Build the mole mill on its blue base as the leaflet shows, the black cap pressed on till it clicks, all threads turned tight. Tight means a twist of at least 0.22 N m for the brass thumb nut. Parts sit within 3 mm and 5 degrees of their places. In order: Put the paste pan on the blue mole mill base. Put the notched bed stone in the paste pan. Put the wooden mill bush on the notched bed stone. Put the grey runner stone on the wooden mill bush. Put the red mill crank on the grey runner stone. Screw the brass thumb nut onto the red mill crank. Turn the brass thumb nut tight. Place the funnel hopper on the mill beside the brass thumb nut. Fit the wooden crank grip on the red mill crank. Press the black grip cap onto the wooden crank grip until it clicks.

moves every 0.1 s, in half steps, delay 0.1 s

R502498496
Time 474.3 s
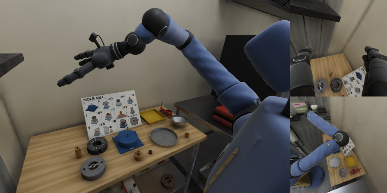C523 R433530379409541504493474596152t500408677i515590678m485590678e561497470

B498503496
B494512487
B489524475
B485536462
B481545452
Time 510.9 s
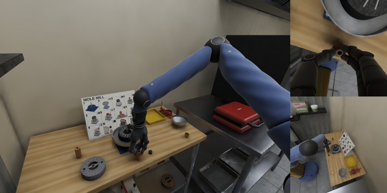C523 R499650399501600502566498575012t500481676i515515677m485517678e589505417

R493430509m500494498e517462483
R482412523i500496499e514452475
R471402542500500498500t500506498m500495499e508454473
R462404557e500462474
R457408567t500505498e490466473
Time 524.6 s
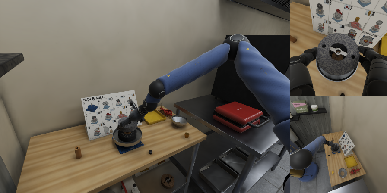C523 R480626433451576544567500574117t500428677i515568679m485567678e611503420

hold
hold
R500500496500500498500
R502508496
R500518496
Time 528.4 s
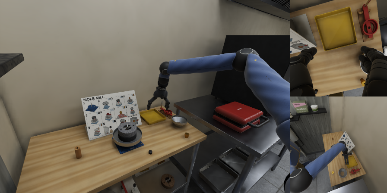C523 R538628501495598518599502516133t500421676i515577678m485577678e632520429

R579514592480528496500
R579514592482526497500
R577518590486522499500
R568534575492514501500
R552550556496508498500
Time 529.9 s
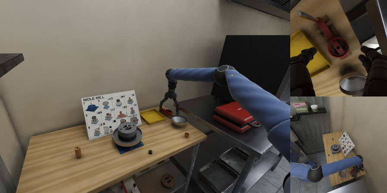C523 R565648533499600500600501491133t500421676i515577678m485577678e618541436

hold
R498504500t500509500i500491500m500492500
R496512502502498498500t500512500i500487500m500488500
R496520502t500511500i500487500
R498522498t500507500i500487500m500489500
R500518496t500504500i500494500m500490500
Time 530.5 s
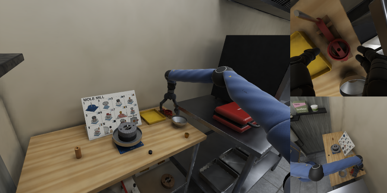C523 R564651534500600501600500492110t500433676i515565678m485566678e616542436

R502512496t500504500i500494500m500495500
R500504496t500507500m500496500
R500502496t500499500i500496500m500498500
Rt500507501i500491500m500491500
Rt500503500i500499500m500499500
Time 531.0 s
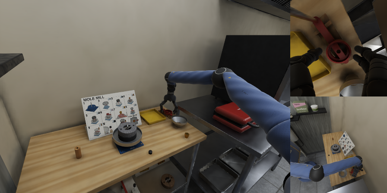C523 R564655534500600501600500492096t500438677i515555678m485556678e617545436

Rt500507500i500496500m500496500
Rt500501500i500504501m500503500
Rt500502500i500495500m500496500
Rt500503500m500495500
Rt500504500i500495500m500495500
Rt500504500i500495500m500495500
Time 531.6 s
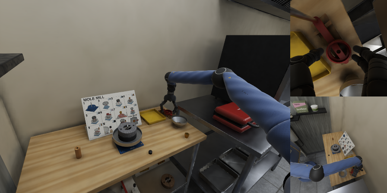C523 R564655534500600501600500492085t500444677i515551678m485552678e617544436

Rt500505500i500495500m500495500
Ri500495500m500495500
Rt500505500i500495500m500495500
Rt500505500i500495500m500495500
Rt500505500i500495500m500500499
Ri500497500m500497500
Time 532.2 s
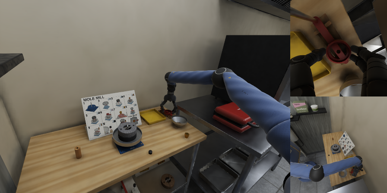C523 R564655534500600501600500492069t500453677i515543678m485545678e617544436

Rt500512498i500491499m500490499
Rt500521496i500484497m500483497
R500494496t500524495i500482497m500481497
R500484496t500524495i500481496m500480496
R498470496t500524495i500481496
R498454494
R493440488500502500500
R480428471500508500500
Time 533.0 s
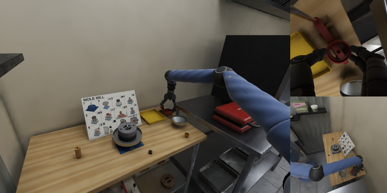C523 R564650533500600501600500492067t500453677i515542678m485544678e617542436

R460422451500514500500
R440436428500524500500e505464490
R427454413500534500500e504474494
R423464408500542500500e500482496
R421464408498546500500e489472491
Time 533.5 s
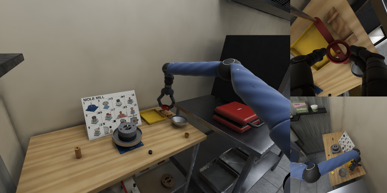C523 R550634517500600501596501471067t500453677i515542678m485544678e621529433

R421464408498548500500e481472489
R421464406498550500500e473464486
R421464406500550500500e471468486
R419464406500550500500e465462483
R421466408498548500500e463474487
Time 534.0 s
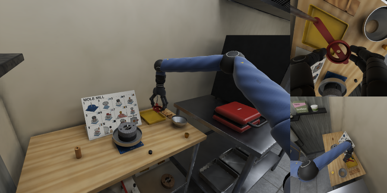C523 R529625493500600501573501432067t500453677i515542678m485544678e617518428

R421464408498548502500e459470485
R421464408500548502500e457470483
R421464406500548500500e455474483
R421464406498548500500e448468478
R421464408498548502500e446474480
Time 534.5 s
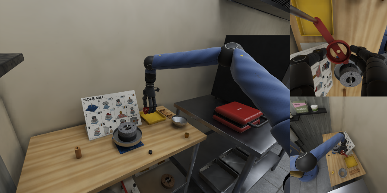C523 R509617469500600501537501407067t500453677i515542678m485544678e606509423

R421464408500548502500e444470474
R421464408500546500500e440472472
R421464408500540500500e438480475
R423470410500532500500e438482475
R434492423500520500500e442482472
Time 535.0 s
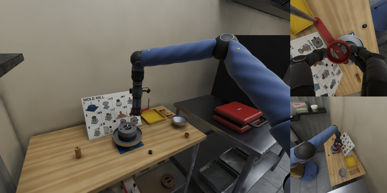C523 R488609446499600501497501400067t500453677i515542678m485544678e592501416

R449516438498510500500e453498483
R469538462498504500500e470522502
R487548483e483532515
R496540494500500502500e493526515
R500524496
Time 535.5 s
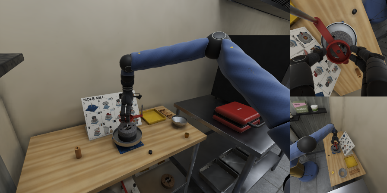C523 R478617435499600500489500401067t500453677i515542678m485544678e585503415

R500508496
R500502494
hold
hold
hold
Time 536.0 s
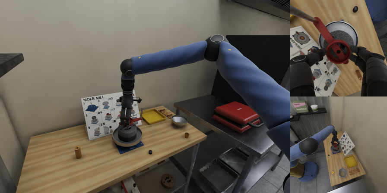C523 R478620434498600500489500401067t500453677i515542678m485544678e585505416

hold
R500502496502500494500
R502508496501500492500
R500514494502500494500
R502518498502500496500
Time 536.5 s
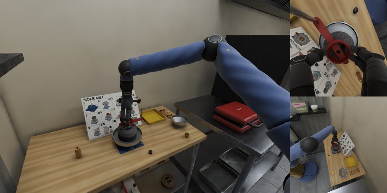C523 R478622434502600501489501401067t500453677i515542678m485544678e582505415

R502524498
R500526496
R498522496
R498516496
R500508498
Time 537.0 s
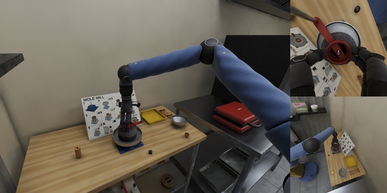C523 R478629434503600501489501401067t500453676i515542678m485544678e580509416

hold
hold
R500498498502498500500
R500498498502496500500
hold
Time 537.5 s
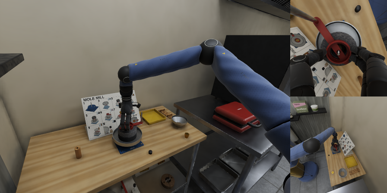C523 R479629434503600501490501400067t500453676i515542678m485544678e580509417

hold
Rt500518497i500486498m500486499
R500496498t500506499i500495499m500495499
Rt500499500i500501500m500501500
R500494498t500498500i500502500m500502500
R500482498t500497500i500503500m500503500
R500466498500498500500t500496500i500503500m500503500
R504446500500496500500t500492500i500511500m500509500
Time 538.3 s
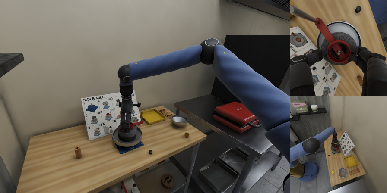C523 R479626434503600501491501400074t500450676i515546678m485548678e581508416

R516434505500492500500t500494500i500509500m500507500e513462483
R542444519500482500500
R567468533500468500500
R590498547500444500500
R602516554500422500500e577484508
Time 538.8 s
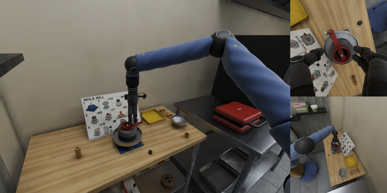C523 R492616441502600502517501401087t500444677i515554678m485554678e594499415

R608524552498412500500e579482506
R606520546498410500500
R607520538500408500500
R611522534500408500500
R614520526500408500500e582484492
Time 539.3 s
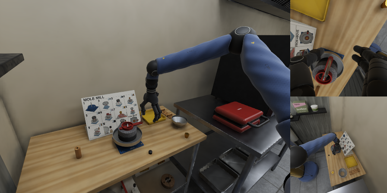C523 R518623453500600502580501439088t500444677i515554678m485554678e612495415

R618520517500408500500e579480486
R613516506500410500500
R610516498500414498500e586498494
R608516494500416498500e596520503
R608516492500416498500e607536508
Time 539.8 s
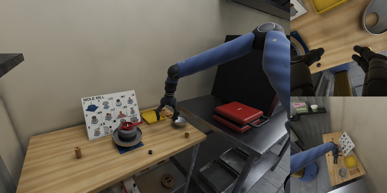C523 R551629456499600502597501525088t500444677i515554678m485554678e642491412

R610516490498416498500e613544506
R615516487498418498500e618552501
R617522487500426498500e624566499
R603536488500444498500e617590507
R581552490500464498500e598608517
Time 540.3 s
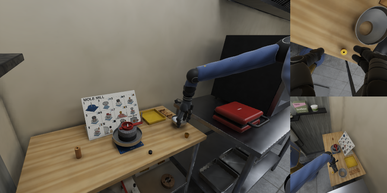C523 R581636454498600501559501580088t500444677i515554678m485554678e675507412

R548560494e562608525
R520554497500496498500e534592526
R504538498e512566521
R500522496e503542514
R498508496e503522508
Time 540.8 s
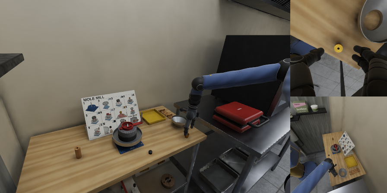C523 R587648454499600500553501585088t500444677i515554678m485554678e684527417

R500504496
hold
hold
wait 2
R500498498t500501500i500499500m500499500
R498506496t500509500i500491500m500490500
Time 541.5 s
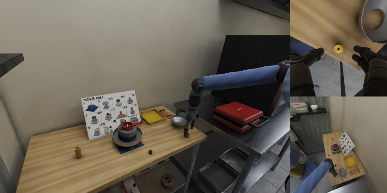C523 R587649454499600500554500584088t500444677i515554678m485554678e685528417

R498516494500500498500t500512500i500488500m500488500
R498524494t500512500i500488500m500488500
R498526496t500512500i500488500m500488500
R500520498t500502500i500498500m500498500
R500512498t500509498i500493499m500493499
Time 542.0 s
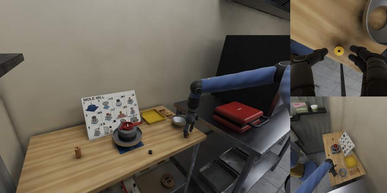C523 R587655453499600500554500584058t500459677i515540678m485540678e683530419

R500506496t500504500i500495500m500496500
R500502496t500509499i500493499m500493499e504520504
Rt500501501i500498501m500498501
R500498498t500505499i500496499m500496499
Rt500498501i500500501m500500501
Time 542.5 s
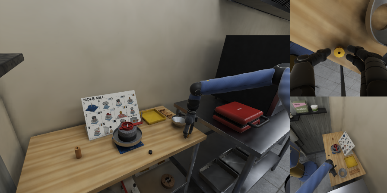C523 R587657453499600500554500584046t500466676i515534678m485534678e683532420

hold
Rt500502501i500497501m500497501
Rt500512500i500488500m500488500
R500498496i500487500m500488500
Rt500503499i500497499m500497499
Rt500508497i500493498m500493498
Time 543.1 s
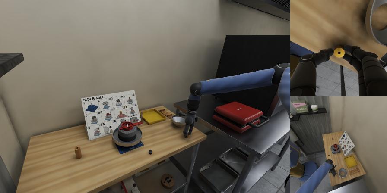C523 R587657453499600500554500584027t500475677i515524678m485524678e683533420

Rt500514495i500490496m500490496
R500494498t500518493i500486495m500486495
R500484498t500518493i500486495m500485495
R500472498t500518493i500485495m500484495
R496450496502498500500m500485495
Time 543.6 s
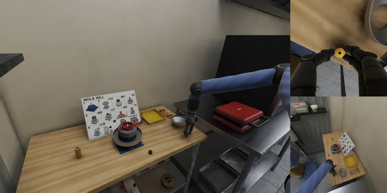C523 R587656453499600500554500584023t500478675i515522677m485523677e684532419

R490430495i500486496
R475410492500494498500t500517494i500487496e483460493
R457400491500490498500e468450496
R433404487500488498500e448444502
R414416482500484500500t500516494i500488496m500487496e430446507
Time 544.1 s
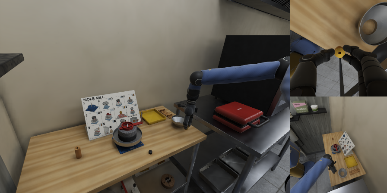C523 R579633451499600501548499588022t500477676i515522677m485523677e679521417

R400434479500482500500t500515494e415452512
R392448478500482500500e405458515
R388458478498482500500t500514495i500489496e401464515
R386458478500480500500
R388460476500480500500
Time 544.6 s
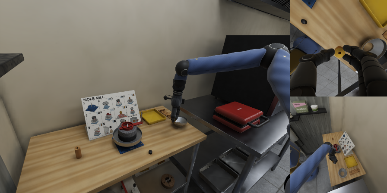C523 R554621447500600500534500594023t500477676i515522677m485523677e659510420

R388458474500480500500m500488497
R388460476500482502500e400474500
R386460476500482502500e399474496
R388460476500482502500t500513495i500490497m500488496e399476492
R388458476500482500500
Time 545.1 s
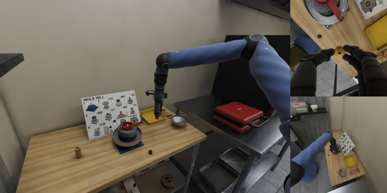C523 R521610441500600500515500599023t500477676i515522677m485523678e626500419

R390460476500482500500
R390462476500482502500e397462468
R392470478502484502500t500512496m500489496e397460460
R396480478502488502500e399482469
R416512480500492502500
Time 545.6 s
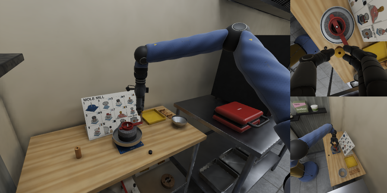C523 R492602435500600501500499600023t500477676i515522678m485523678e597492411

R441544488i500491497
R469560494
R488554497
R498538494
R500520494
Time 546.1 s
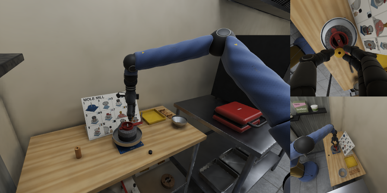C523 R483614434500600500499500600023t500477676i515522678m485523678e589498413

R500510496502498500500
R500504498
hold
R500498498
hold
hold
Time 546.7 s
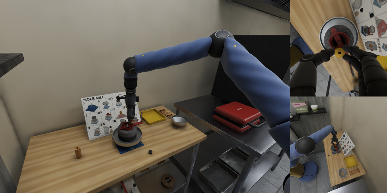C523 R483617434500600501498499600023t500477676i515522678m485523678e588500414

hold
R488498495
R477500494
R473506494500500498500
R478508496
R488512495
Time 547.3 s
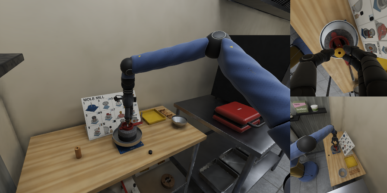C523 R478619434501600501498499600023t500477676i515522678m485523678e583501413

R496512496
R500508496
R500500498
hold
hold
R500502496
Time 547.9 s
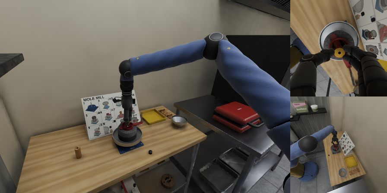C523 R478621434501600501498499600023t500477676i515522678m485523678e582503414

R500506496
R500508498
R500506498
R500504498
hold
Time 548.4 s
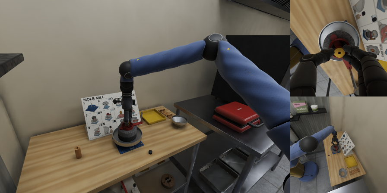C523 R478623433500600501498499600023t500477676i515522677m485523677e582504414

hold
R500502498500524500500
R498502498500550500500
R498502498500576500500
R498502498500594500500
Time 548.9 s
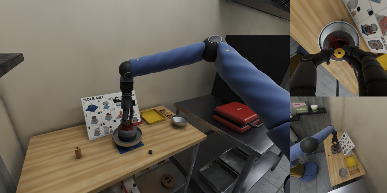C523 R478623434500600501521499598023t500477676i515522677m485523677e582506415

R500502498500602500500
R500502498500604498500e497536518
R500502498500606498500
R500502498502604500500
R500502498502604500500
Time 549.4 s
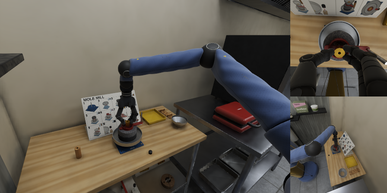C523 R477623434500600500595500532023t500477676i515522677m485523677e584516421

R500502498500602500500
R500502496500600500500
R500502496500600500500e499530512
R500502496500600498500
R502502496500596498500
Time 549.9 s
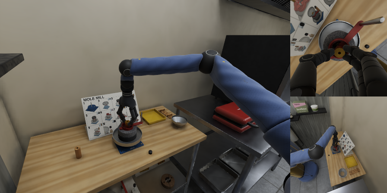C523 R478623435499600499583500445023t500477676i515522677m485523677e585523425

R500502496500592500500e500510504
R502502496500592500500e500496498
R502500494502594500500
R500502494500596500500t500514495e501522508
R500502496500594500500e498502500
